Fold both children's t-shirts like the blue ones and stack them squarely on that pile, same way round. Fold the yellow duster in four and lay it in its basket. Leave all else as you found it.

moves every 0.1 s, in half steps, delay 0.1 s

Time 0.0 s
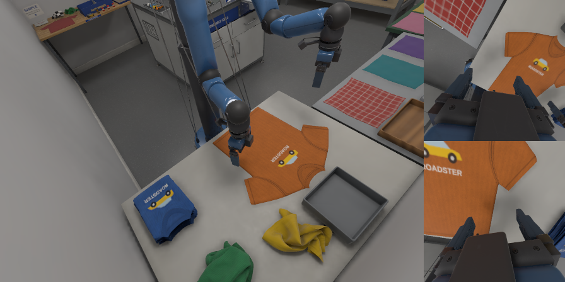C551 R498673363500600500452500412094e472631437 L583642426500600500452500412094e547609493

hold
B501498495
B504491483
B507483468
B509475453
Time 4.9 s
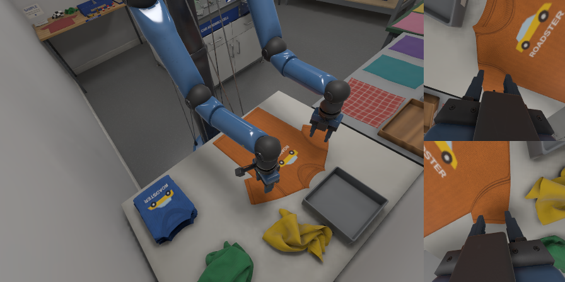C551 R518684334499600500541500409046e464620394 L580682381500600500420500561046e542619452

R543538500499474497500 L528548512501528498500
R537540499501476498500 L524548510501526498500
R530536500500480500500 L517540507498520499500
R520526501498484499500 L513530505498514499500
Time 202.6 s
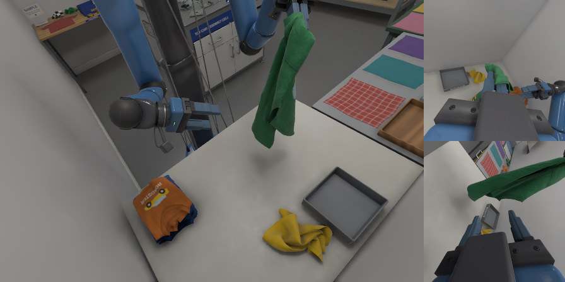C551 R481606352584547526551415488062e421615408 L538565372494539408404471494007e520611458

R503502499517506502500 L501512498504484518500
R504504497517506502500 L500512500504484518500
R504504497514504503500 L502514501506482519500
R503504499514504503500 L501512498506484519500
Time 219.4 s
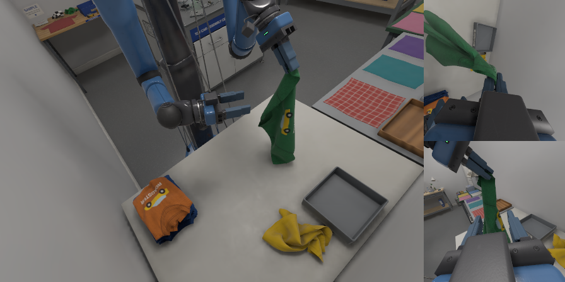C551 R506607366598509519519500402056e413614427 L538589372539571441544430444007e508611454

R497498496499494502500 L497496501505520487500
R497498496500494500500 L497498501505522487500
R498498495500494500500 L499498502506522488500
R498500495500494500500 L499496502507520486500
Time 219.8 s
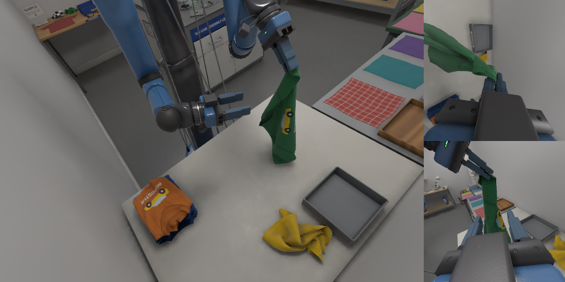C551 R505607365597509524524500403056e415614424 L538589372536570438527429435007e508611456

R498500495500494500500 L499496502507520486500
R498498495500494500500 L499498502506520488500
R498498495500494500500 L499498502506520488500
R498498495499492502500 L499496502506520488500
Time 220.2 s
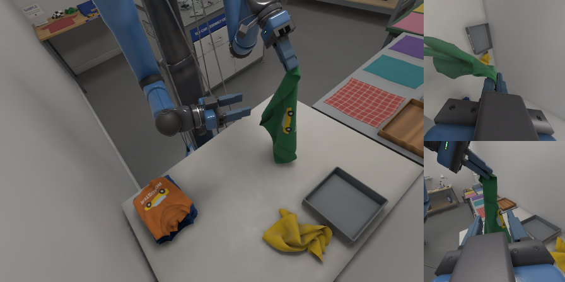C551 R505607364595509528528500404056e417615420 L537588372534569436508430429007e509612457

R498498495499494502500 L499496502506520488500
R498500495500494500500 L499498502506520488500
R498500495500494500500 L499498502506518488500
R497498496 L499498502505514491500
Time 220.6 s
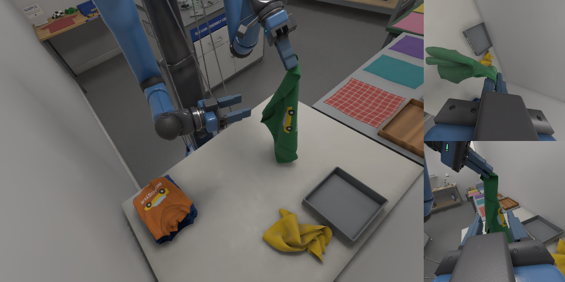C551 R504607363594510533533500406056e419615417 L537588373530569435490434426007e509612457

R498498499500498500500 L500498500503510495500
hold
R500500500
L499498502501500498500
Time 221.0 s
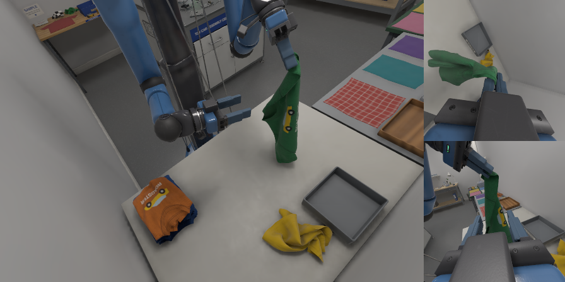C551 R504607362593510534535500406056e419615415 L537588373529569434483436425007e510612457

hold
L498500499
hold
hold
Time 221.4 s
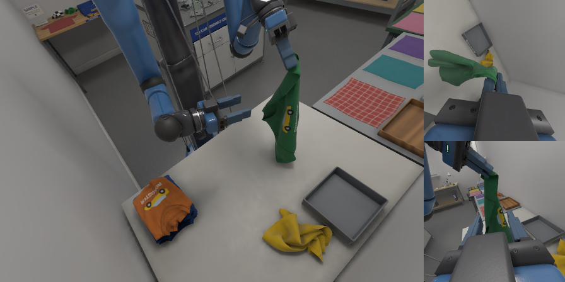C551 R504607362593510534535500406056e419615415 L537588373529569434483436425007e510612457

hold
hold
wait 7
L499498502498504499500
R499500502500498500500 L499498502497508501500
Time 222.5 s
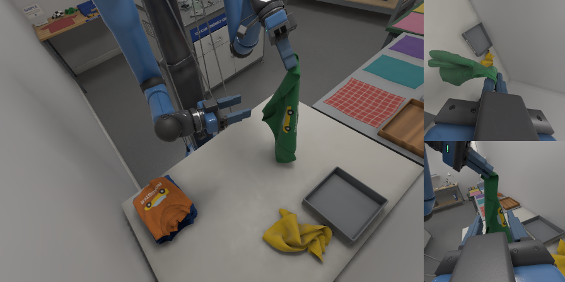C551 R504607362593510534535500406056e419615415 L537588373529569434483436425007e510612457

R500500504 L498500504497510501500
R500500504 L498500504497514501500
R499500506501498498500 L498500504496518500500
R499500506501498498497 L497498505496518500500
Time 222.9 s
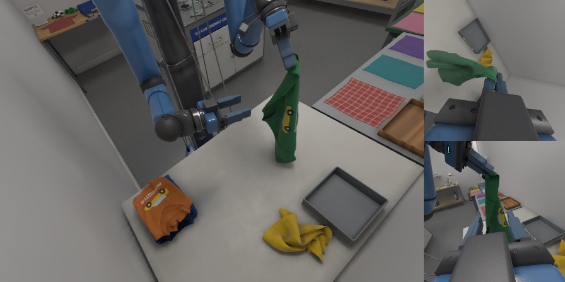C551 R504607363593510535536500407056e419615415 L537588373522568430476434429007e510612459

R500500504501498498500 L497498505496518500500
R500500504 L495500504496518500500
R499500506501498498500 L495500504496518500500
R499500506 L496500503496518500500
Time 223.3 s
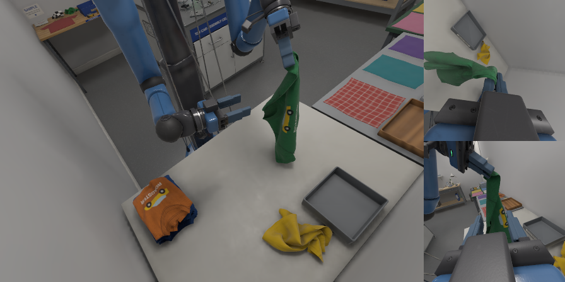C551 R504607364593508537537500407053e419615415 L536588374512565425467432435007e511613463

R501502507500498500500 L498500504496518500500
R501502507500498500500 L497500505497518501500
R500500504501498498500 L497500505497518501500
R500500504501498498500 L496500503496518500500
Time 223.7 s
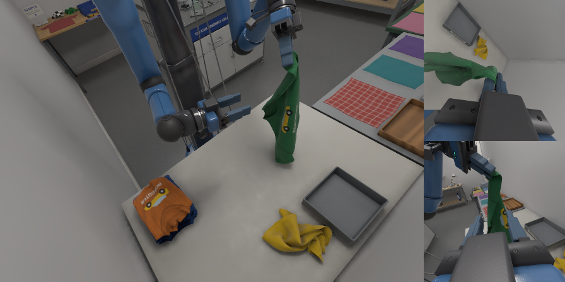C551 R504607366592508538538500408053e419615416 L535588375501563422458430442007e512613465

R499500506 L496500503496518500500
R499500506501498498500 L495498504496518500500
R499500506501496498500 L497498505496518500500
R499500506 L498500504496518500500
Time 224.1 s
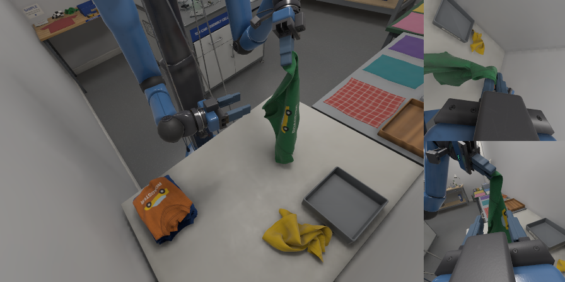C551 R504608367592506540540500408053e419615416 L535588376490560421451428451007e513613466

R500500504 L498500504496518500500
R500502504501498498500 L495498504497520501500
R499502506 L495500504497518501500
R499500506500498500497 L498500504496518500500
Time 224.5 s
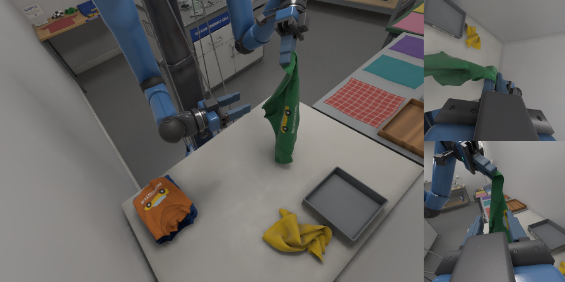C551 R504608368591505541541500409053e419615416 L534588377478558422444427461007e515613466

R499500506500498500500 L496500503496518500500
R500500504501498498500 L495500504496518500500
R500500504501498498500 L497500505496518500500
R500500504 L498500504497518501500
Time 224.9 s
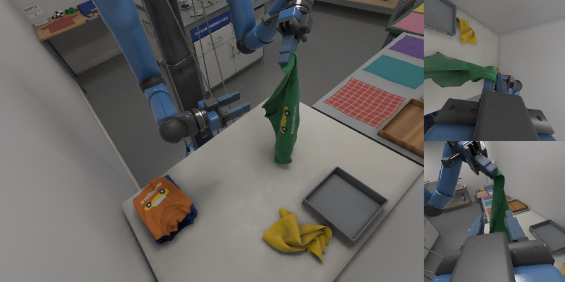C551 R504608369590505543543500410050e419615417 L533588378467555423440425472007e517613466

R500500504501498498500 L498498504497518501500
R500500504 L498498504496516500500
R500500504500498500500 L496500503496512500500
L496500503498508499500
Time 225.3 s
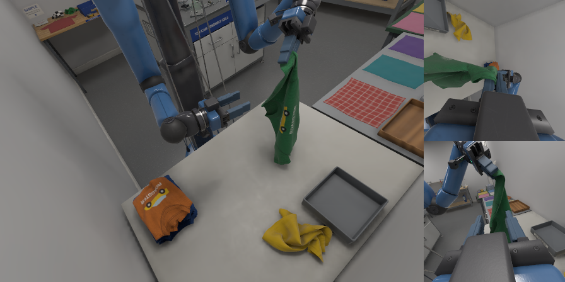C551 R504608370590504544544500410050e419615417 L533588378457553427437424482007e519612464

L499500502500504500500
hold
hold
R500500500
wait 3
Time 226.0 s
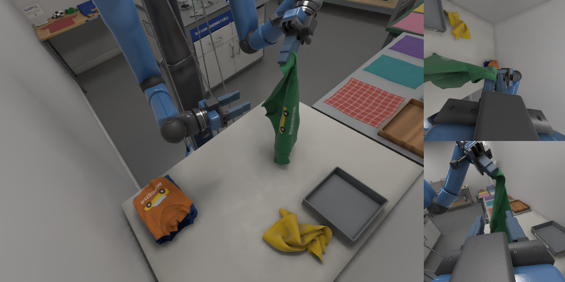C551 R504608370590504544544500410050e419615417 L533588379455553428437424484007e520612464

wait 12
R507500499504498502500
R517502498509496505496
R526502498512494506500
R533502497515492510494
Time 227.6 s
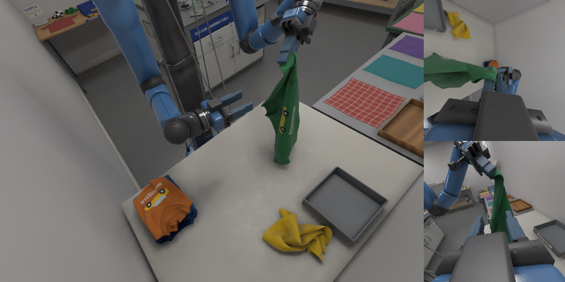C551 R507609370589504546546505411050e419615415 L533588379455553428437424484007e520612464

R538502497519490512500
R538504500520490513493
R536502505520490513500
R534500509520490513500
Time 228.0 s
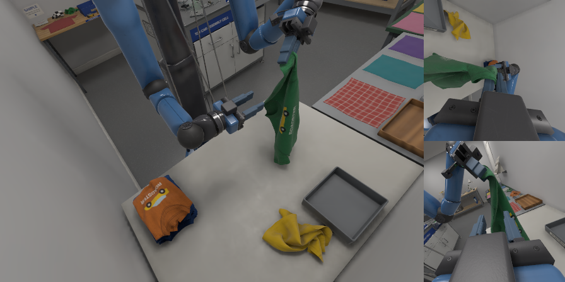C551 R515609370584504553551523417041e424614407 L533588379455553428437424484007e520612464

R531500514516494508500
R529500517509496505500
R528500519
R528500519
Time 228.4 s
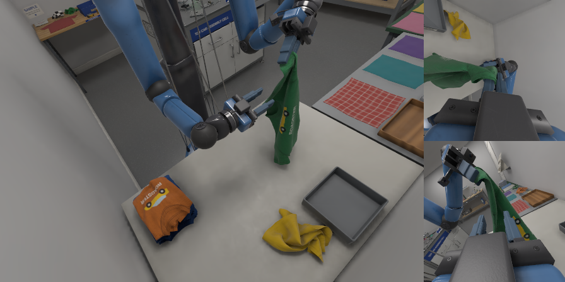C551 R522609373581503558554534423041e427614403 L533588379455553428437424484007e520612464

R529500522
R529498522
R527498521
R526498520
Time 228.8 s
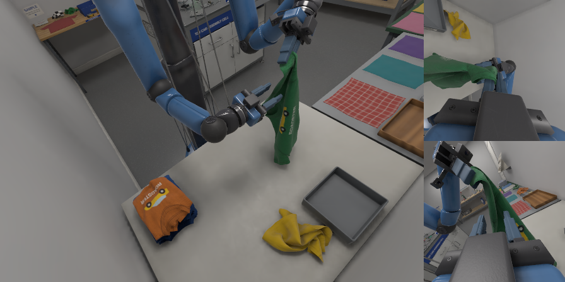C551 R529609377581503558554533423041e429614403 L533588379455553428437424484007e520612464

R520498517
R514500512
R508500506
hold
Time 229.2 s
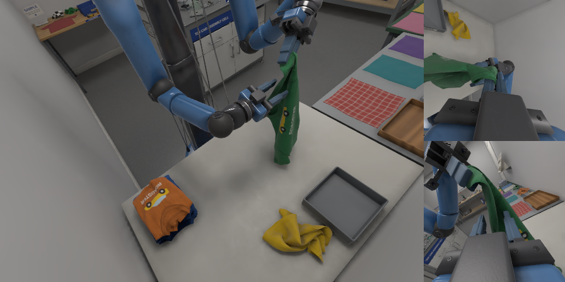C551 R533609380581503558554533423041e430614404 L533588379455553428437424484007e520612464

hold
R499498502500500500489
R501498503500500500479
hold
R502500501
hold
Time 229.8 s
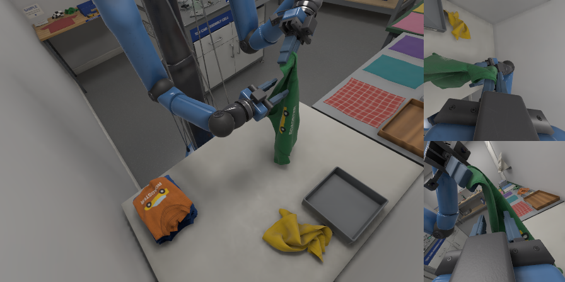C551 R534609381581503558554533423036e430614404 L533588379455553428437424484007e520612464

hold
hold
R499500502500500500490
hold
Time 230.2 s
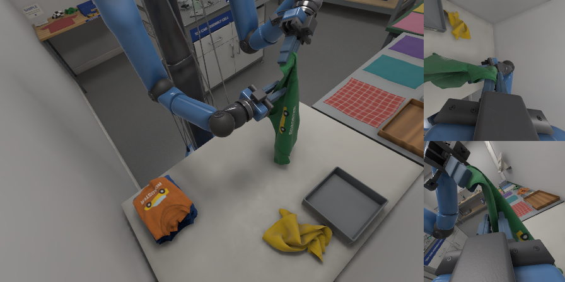C551 R534609381581503558554533423020e430614404 L533588379455553428437424484007e520612464

hold
hold
R500498500500500500495
R500498500500500500495
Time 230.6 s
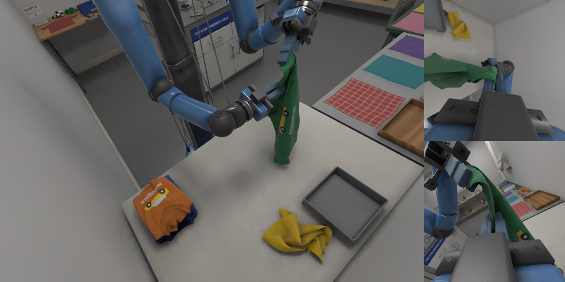C551 R534609381581503558554533423010e430614404 L533588379455553428437424484007e520612464

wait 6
R500500500 L500498500500500500513
hold
hold
hold
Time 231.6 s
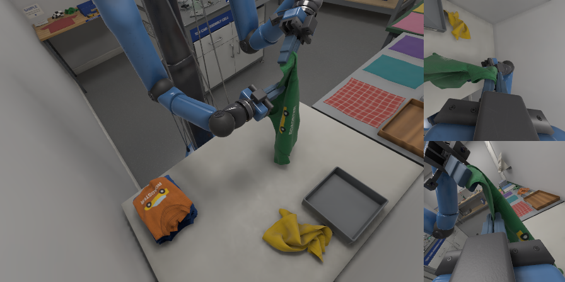C551 R534609381581503558554533423007e430614404 L533588379455553428437424484007e520612464

hold
hold
L499500502500500500520
hold
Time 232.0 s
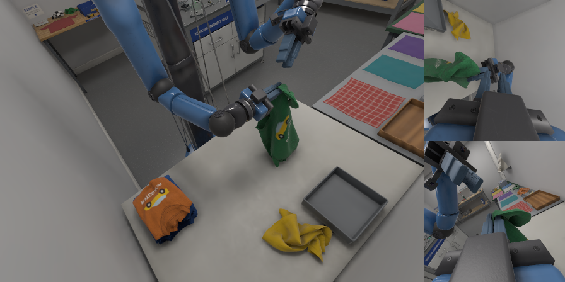C551 R534609381581503558554534423007e430614404 L533588379455553428437424484027e520612464

hold
hold
hold
hold
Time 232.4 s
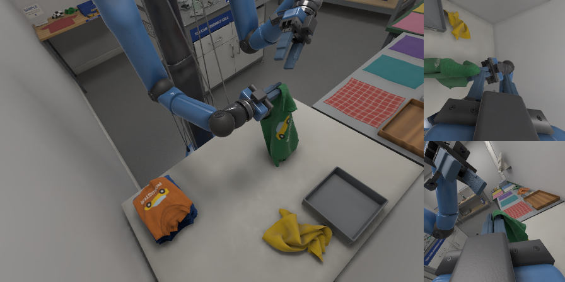C551 R534609381581503558554533423007e430614404 L533588379455553428437424484040e520612464

hold
hold
hold
hold
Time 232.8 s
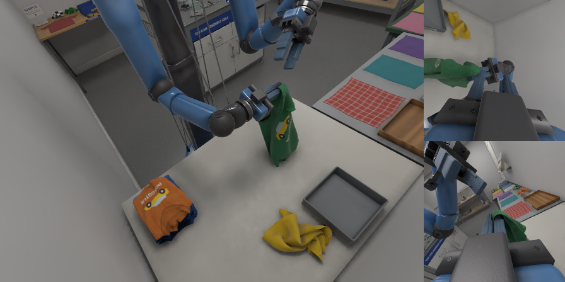C551 R534609381581503558554533423007e430614404 L533588379455553428437424484040e520612464

hold
hold
hold
hold
L504494509498502499500
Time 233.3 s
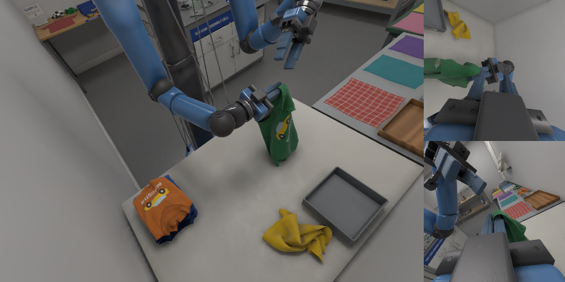C551 R534609381581503558554533423007e430614404 L533588379455553428437424484040e520612464

L512488520497504496504
R498498499 L521482529496504495500
R496498498 L524480535492504494507
R495496497 L526482541493506492500
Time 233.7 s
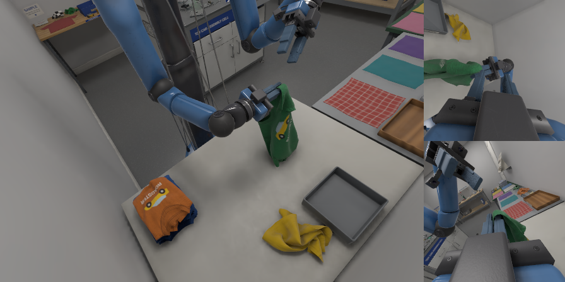C551 R534609381581503558554533423007e430614404 L536585384455552427435425488047e522612464

R493496496 L527484543493506492503
R492496494501502503500 L528488542493506492500
R493494492502506505500 L529496540491506491500
R491490491504512509500 L530502538490506488500
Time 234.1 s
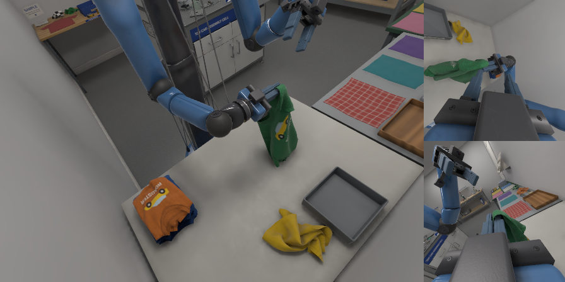C551 R532608379582504557552535422007e429614404 L543582393455550426429429495050e524611466

R490488488507518513500 L532508539490506486504
R489484483509520514500 L531514541488506485500
R489480478509520514500 L531518541487506486500
R488480476506520514500 L530522538487506486500
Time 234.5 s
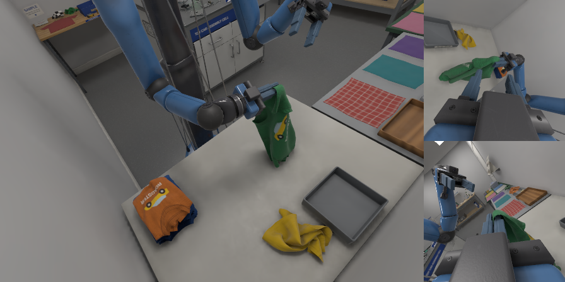C551 R530605376588509546538543418007e426614407 L550584402456548424422437505054e524612471

R491478475506520514500 L529526535490506486504
R491476475508520515500 L528528533490506486500
R491476475508520515500 L526526527488504485500
R491478477506520514500 L519526524488504485500
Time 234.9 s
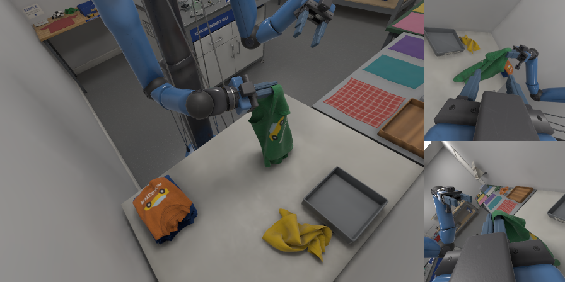C551 R527600370593518532519551416007e424615409 L557590409458544421417447515058e522613475

R492478480507520513500 L514526521490506486500
R493478483511522510500 L511524517492504489500
R493480483513522509500 L509524514494502490500
R495480484514520507500 L508526511494502490500
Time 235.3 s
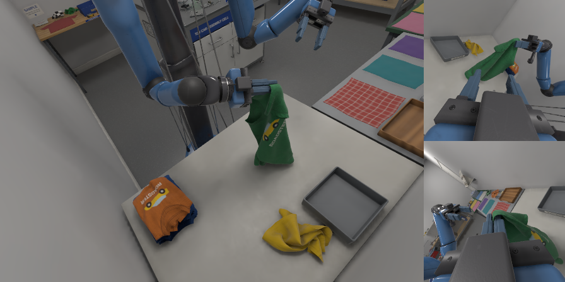C551 R526596366595525519501559419007e423615410 L560596413459542419413456521058e519614477

R495478484513520505500 L506526510496502491500
R497478485513520505500 L506528510496500491500
R497480485514522507500 L506528510495500493500
R497478485514522507500 L506528510495502493500
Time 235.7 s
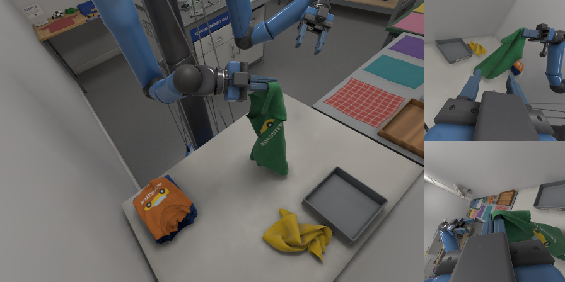C551 R525591362596528506485567427007e422615411 L562602416461541417410464524058e515614478

R496476487513520505500 L506528510496502491500
R496478487513520505500 L504528509496502491500
R496480487514520507500 L503528506496502491500
R498480487514522507500 L503528506495500493500
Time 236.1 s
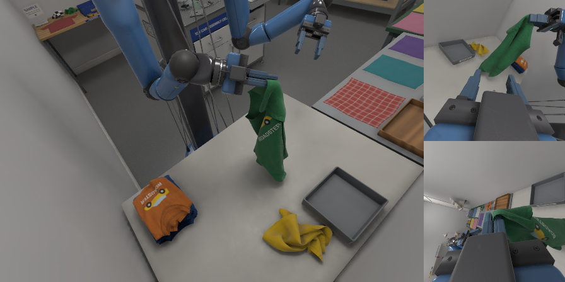C551 R524586359595532494471573438007e423615410 L563609418462540416408471527058e512614479

R498480487513522505500 L503528506495500493500
R498482487513520505500 L502528505496502491500
R498482490514520507500 L503526504496502491500
R498482490514522507500 L503524504496502491500
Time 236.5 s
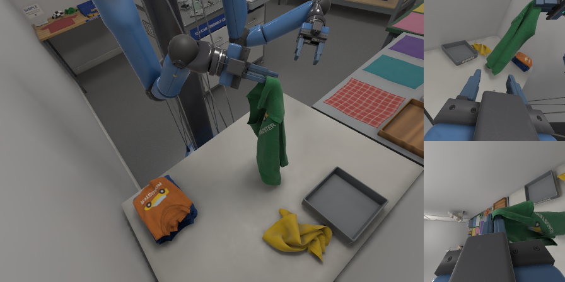C551 R523582356591538483459578452007e426614408 L564615419464539415407478529058e509615480

R499484493513522505500 L501524503496502491500
R499488493514520503500 L499522502495502493500
R498488495514520503500 L500520500497502494500
R498486495513520500500 L500518500497500494500
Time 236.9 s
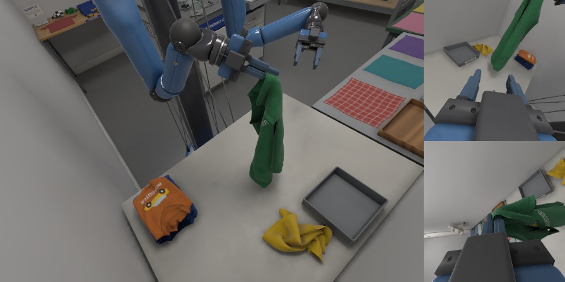C551 R523579355586543473450581469007e431614405 L564620419465537414406484531058e507615480

R500488496513522496500 L498518499496502495500
R498488495513522496500 L498518499497502496500
R498488495513520496500 L498518499498502495500
R500490496513522496500 L496518498498502495500
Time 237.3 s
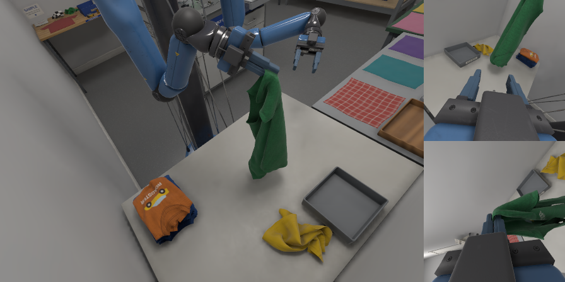C551 R522576353582545463448584486007e434613404 L564624419465537414406489533058e506615480

R500490496515522497500 L496518498497502496500
R500490496515522497500 L496518498497502496500
R500490496513522498500 L496516495497502496500
R499492497513520498500 L494516495498502495500
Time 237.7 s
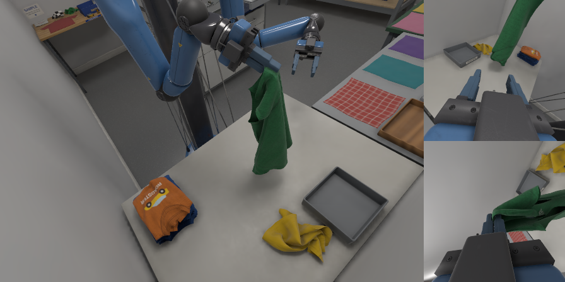C551 R523575352576547455450586504007e438612403 L563628418465536413406492535058e505615480

R499492497513520496500 L493516496497502494500
R499492497515522497500 L493514496496502495500
R499492497515522497500 L494512495497502496500
R499494497513520498500 L494512495497502496500
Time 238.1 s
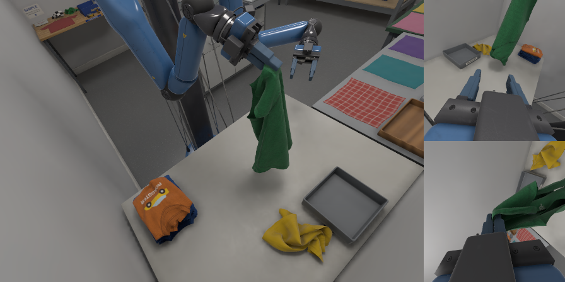C551 R522573352570550448454586522007e443611402 L562632417465535413407497536058e503615481

R500496500511518497500 L494512495497500496500
R500496500508514497500 L495508497499500497500
R500498500507510499500 L495506497499502497500
hold
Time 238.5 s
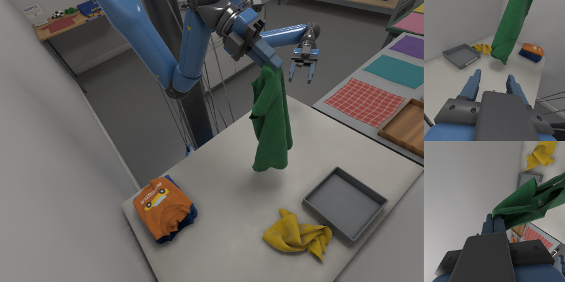C551 R522572351564553444460585534007e447610401 L560634416465534413407500537058e502615481

R500498500501502498500
hold
R497500501
hold
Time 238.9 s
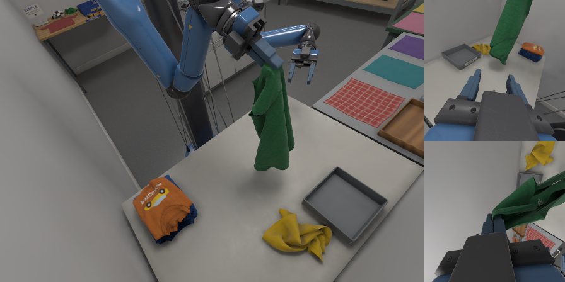C551 R523572351563553443461585536007e448609401 L560635416465534413407500538058e502615481

hold
R500498500
hold
hold
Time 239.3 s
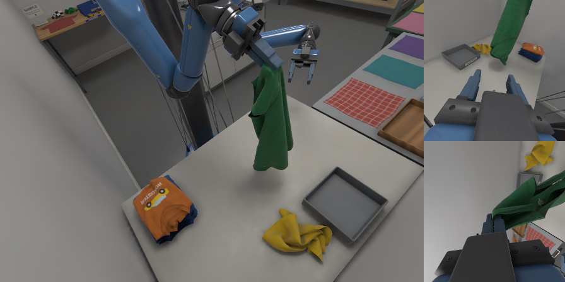C551 R522572351563553443461585535007e448610401 L560635416465534413407500538058e502615481

hold
hold
hold
hold
hold
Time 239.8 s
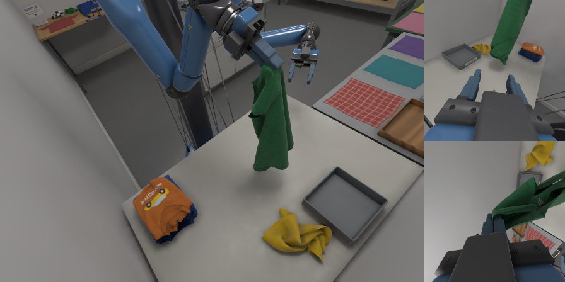C551 R522572351563553443461585535007e448610401 L560635416465534413407500538058e502615481

hold
hold
hold
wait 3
R499500497500504500500 L496498495500498500500
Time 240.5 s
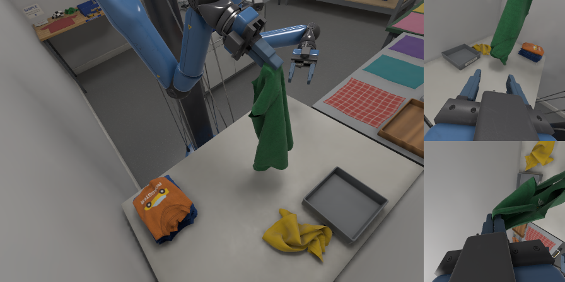C551 R522572351563553443461585535007e448610401 L560635416465534413407500538058e502615481

R499500493500510500500 L490498488501496498500
R498498490497516501500 L488498480503494499500
R498498487496518500500 L485498476502492501500
R497500485496520498500 L480498474502492501500
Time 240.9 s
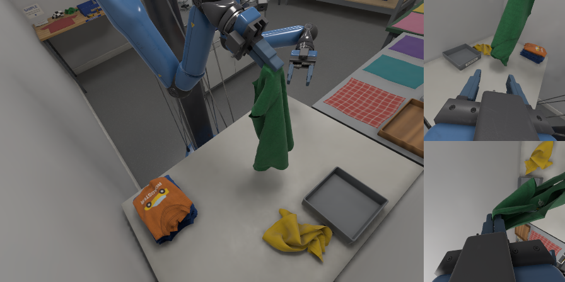C551 R522572350558552437464585538007e449609402 L558634413468536412406500534058e500615482

R497500485496524498500 L479498471503492499500
R497498485496524500500 L480498469503492499500
R498498483496524500500 L482498470503492499500
R498500483496524500500 L479498471503492499500
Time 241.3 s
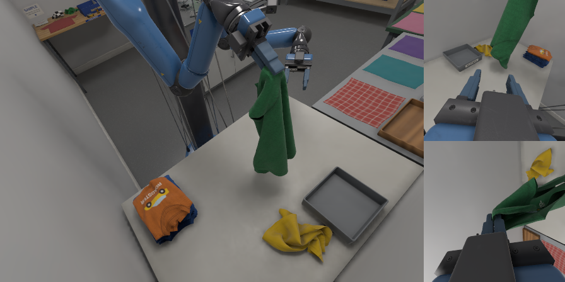C551 R521572346546550427471587541007e451609403 L553634406473537411404500529058e494614484

R498500483496524498500 L479498471503490499500
R497498485496522498500 L479498471502490501500
R495498484496522500500 L482496470502492501500
R496500482497524501500 L480498469503492499500
